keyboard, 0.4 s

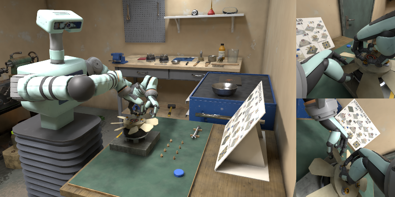R -64 442 1050, 0 100 0, 95 0 -32, 1, tips 14 29 90, 15 47 92, 5 37 53. L -22 463 1073, -46 76 -45, -70 0 71, 18, tips 13 -18 104, 12 -61 105, 5 -36 58. Base. Camera 583, -1 32 95, 100 4 0

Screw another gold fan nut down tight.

R> s1 q9 x1 thumb -1 -4 1 index -1 4 2 L> x15
